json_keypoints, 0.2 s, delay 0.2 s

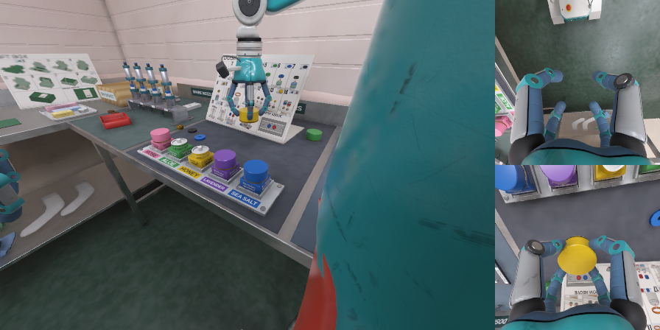R 369 -464 137, 1 0 -100, 60 -80 1, 48, tips 0 -31 123, 31 0 123, 0 31 123, -31 0 123. L 425 -11 137, 0 0 -100, -63 78 0, 61, tips 0 37 123, 37 0 123, 0 -37 123, -37 0 123. Base. Head -57 34. Camera 123 -75 274, 45 -69 -57, -84 -54 0
{"right": {"points": [368.3, -463.6, 256.6, 348.4, -436.8, 136.4, 389.6, -491.2, 136.8], "thumb": [0.0, -31.1, 123.0], "index": [30.7, 0.0, 122.6], "middle": [0.0, 30.6, 123.1], "ring": [-31.3, 0.0, 122.7]}, "left": {"points": [424.5, -10.6, 257.2, 399.6, 20.7, 137.1, 450.1, -42.1, 137.3], "thumb": [0.0, 37.1, 123.2], "index": [36.8, 0.0, 122.9], "middle": [0.0, -36.9, 122.7], "ring": [-36.7, 0.0, 122.8]}, "base": [0.0, 0.0, 0.000], "head": [-1.000, 0.602]}

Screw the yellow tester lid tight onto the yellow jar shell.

{"right": {"points": [371.5, -459.1, 260.3, 355.1, -439.1, 140.1, 389.3, -480.0, 140.5], "thumb": [0.0, -21.1, 119.8], "index": [18.0, 0.0, 118.7], "middle": [0.0, 15.9, 117.9], "ring": [-19.0, 0.0, 118.8]}, "left": {"points": [425.0, -10.5, 257.1, 400.0, 20.9, 137.1, 450.7, -42.1, 137.2], "thumb": [0.0, 36.3, 123.2], "index": [36.6, 0.0, 122.9], "middle": [0.0, -36.7, 122.7], "ring": [-36.2, 0.0, 122.7]}, "base": [0.1, 0.0, 0.000], "head": [-0.998, 0.602]}
